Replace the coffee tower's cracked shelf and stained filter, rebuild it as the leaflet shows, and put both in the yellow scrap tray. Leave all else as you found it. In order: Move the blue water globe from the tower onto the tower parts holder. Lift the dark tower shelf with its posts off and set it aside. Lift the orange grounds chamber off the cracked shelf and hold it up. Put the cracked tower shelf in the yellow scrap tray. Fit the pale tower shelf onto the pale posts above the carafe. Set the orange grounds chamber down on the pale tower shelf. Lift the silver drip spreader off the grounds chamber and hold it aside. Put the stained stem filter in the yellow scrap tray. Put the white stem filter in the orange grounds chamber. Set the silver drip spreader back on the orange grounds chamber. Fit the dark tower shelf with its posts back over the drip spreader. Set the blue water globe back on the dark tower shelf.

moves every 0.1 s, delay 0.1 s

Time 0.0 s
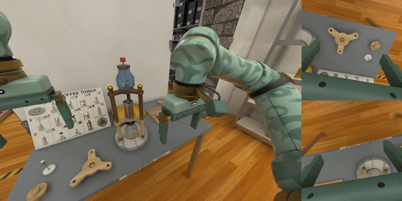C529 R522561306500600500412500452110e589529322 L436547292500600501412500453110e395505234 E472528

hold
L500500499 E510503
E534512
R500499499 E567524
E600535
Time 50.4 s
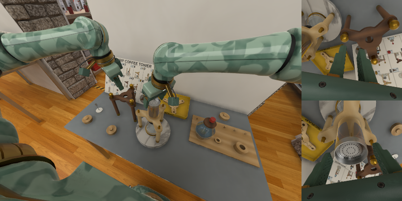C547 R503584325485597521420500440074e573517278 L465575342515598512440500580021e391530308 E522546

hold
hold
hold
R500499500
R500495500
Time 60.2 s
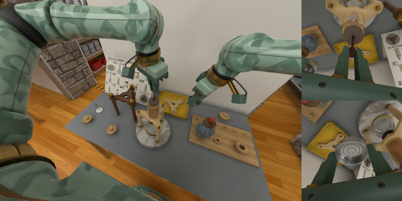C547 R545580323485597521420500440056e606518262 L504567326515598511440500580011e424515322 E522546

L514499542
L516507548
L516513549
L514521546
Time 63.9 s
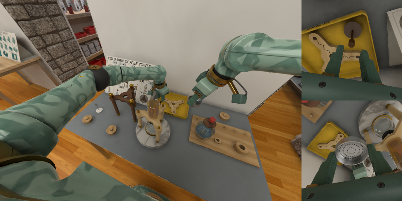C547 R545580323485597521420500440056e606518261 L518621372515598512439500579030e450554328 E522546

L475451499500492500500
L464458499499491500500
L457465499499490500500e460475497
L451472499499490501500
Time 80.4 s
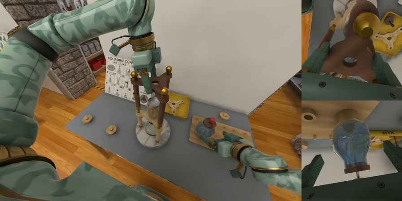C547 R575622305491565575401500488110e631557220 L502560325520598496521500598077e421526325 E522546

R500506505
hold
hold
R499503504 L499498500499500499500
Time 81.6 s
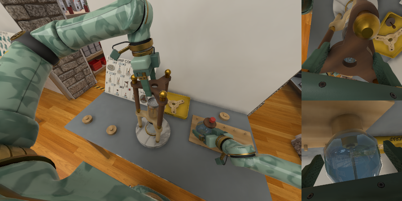C547 R573634318491564576401500488110e626565231 L501563325521598495521501598077e420529325 E522546

hold
R500499499
R500499499500500500468
hold
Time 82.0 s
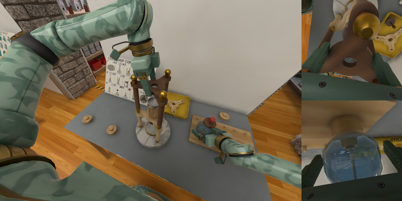C547 R573634319491564576401500488109e625566232 L501563325521598495521501598077e420529325 E522546

hold
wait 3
R500494499 L499502499
R500488499e503491501 L499506499
R500482500e504487501 L499507499
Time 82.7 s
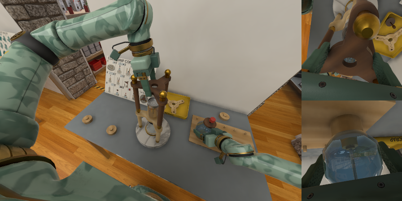C547 R573634319491565576401500488092e625566232 L501563325521598495521501598077e420529325 E522546

R499477500e504486499 L500506499
R495469500501499500500e504484500
R491461500e504481502 L500502498500500500523
R486455501500499500500e503477506 L499501499
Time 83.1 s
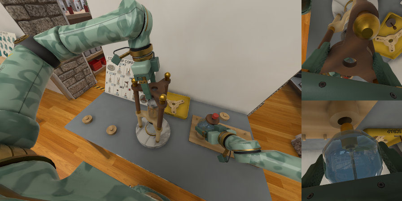C547 R573624319490564576401500487092e627560232 L501566326521598495521500598077e420531325 E522546

R481450503500498500500e501474510
R477448503500497500500e499474512
R476448502501497500500e497471514
R475448502501497500500 L499494500
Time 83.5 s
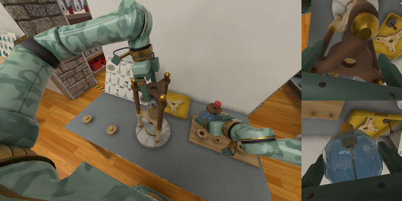C547 R566604320488565575401500485092e628549236 L501567325521598495521500598100e420531325 E522546

R475448503500497500500 L497486500
R474448503500497500500 L494477501500500499500
R472449502501497501500 L491472502499499497510
R471450503501498501500e484463517 L483473504498497493500
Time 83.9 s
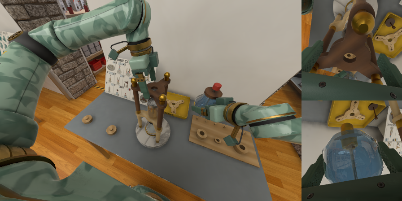C547 R555583321485565575402500481092e625536243 L500561326521598495521500598100e419528324 E522546

R470451503500498500500 L475478507498495490500
R467453503500497500500 L466486507498494488500
R465455503501497500500 L461493503498493487500
R463457503501497500500 L461497496499491487500
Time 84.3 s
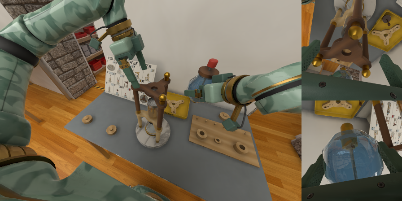C547 R542563322482565574403500477092e617520250 L490552328535594494515501599110e405529318 E522546

R460460504501497500500 L463497490500490487500
R455468504501497500500 L468496489500491488500
R451475505501497500500 L473495490500493490500
R451484505500497500500 L481495493499495494500
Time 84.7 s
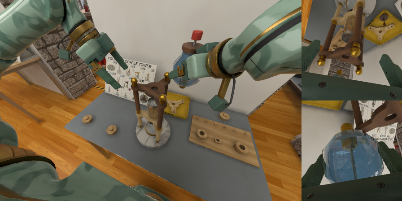C547 R528548324480564574404500474092e604507257 L476551326551586499503499600110e384536302 E522546

R454492505 L488496495499497496500
R464503503501499501500 L495498497
R476511502
R489512501
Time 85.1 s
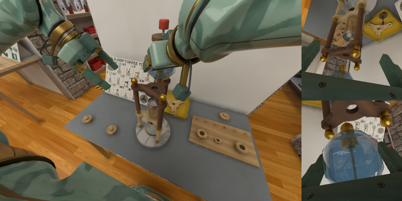C547 R506544326478565573404500471092e588502266 L468549323559581502496500600110e378537293 E522546

R497509500500499500500
R500505499
R500501499
hold
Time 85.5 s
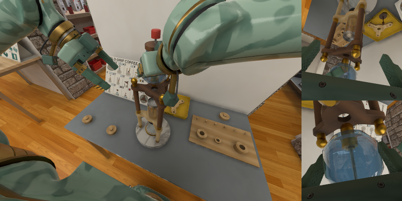C547 R503548327477565573405500469092e585504268 L468549323559581502497500600110e378537293 E522546

hold
R501503499
R502508499501499500500
R502511500
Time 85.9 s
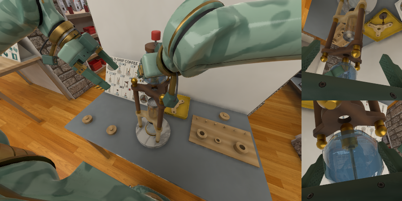C547 R503549327477565573405500470092e585504268 L468549323559581502497500600110e378537293 E522546

R501512500
R500511499
R500512498
R500510499
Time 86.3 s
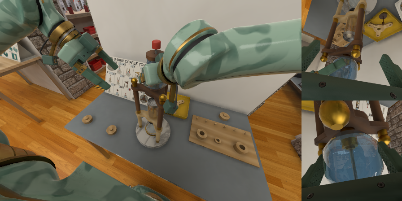C547 R503555327476564573405500469092e586508270 L468549323559581502497500600110e378537293 E522546

R500507499
R500503499
hold
hold
hold
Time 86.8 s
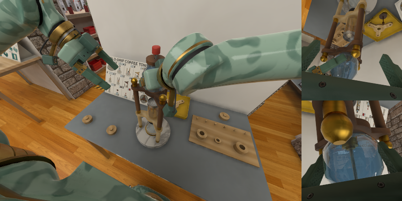C547 R503558327476564573405500469092e586510271 L468549323559581502497500600110e378537293 E522546

R500501500500500500518
hold
hold
hold
R501497497 L498499502
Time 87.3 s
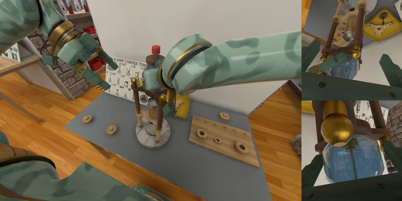C547 R503558327476564573405500469110e586510271 L468549323559581502497500600110e378537293 E522546

R502493492 L496499505
R504489487 L492500510
R505486484 L488500517
R508484483498498501500 L485500522
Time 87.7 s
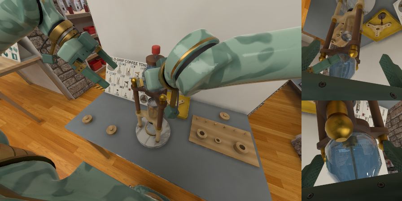C547 R504555324476564573405500469110e587508269 L466549326559581502497500600110e378537293 E522546

R512482484495495502500 L484500524
R518480486492492503500 L485500523
R524480489489490504500 L486500520
R529479493493493503500 L489500515
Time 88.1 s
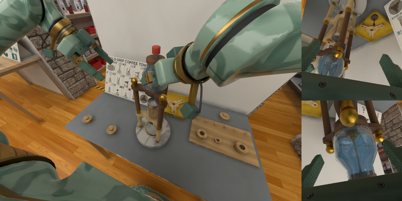C547 R508549318471567569407497464110e596505262 L461549335559581501497500600110e378537294 E522546

R533478496502501500500 L493500510
R532480496507507497500 L496499505
R525484492508509496500
R519489491507508497500
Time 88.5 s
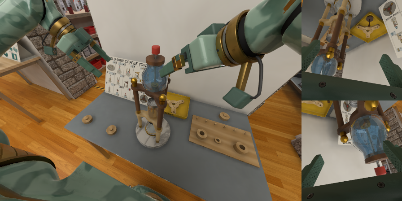C547 R521540315467569565409494460110e607505252 L456549341559581501497500600110e378538294 E522546

R514495493504505498500
R509498495
hold
hold
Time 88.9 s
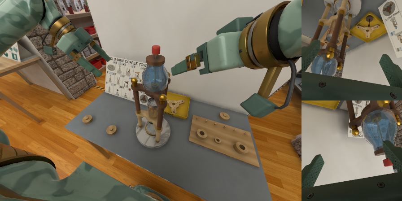C547 R529536312476564573405500469110e610502247 L456549341559581502497500600110e378538294 E522546

hold
hold
hold
hold
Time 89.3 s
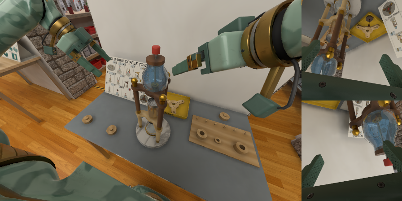C547 R529536312476565573405500469110e610502247 L456549341559581502497500600110e379538294 E522546

hold
hold
hold
hold
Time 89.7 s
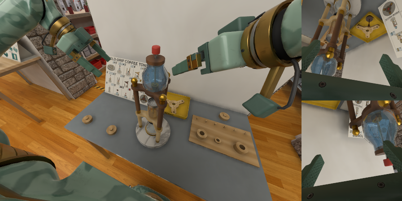C547 R529536312476565573405500469110e610502247 L456549341559581502497500600110e379538294 E522546

hold
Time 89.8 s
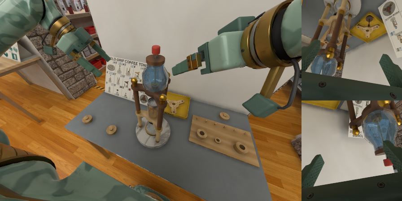C547 R529536312476565573405500469110e610502247 L456549341559581502497500600110e379538294 E522546

hold
hold
hold
R500500500
hold
hold
R500500499
done
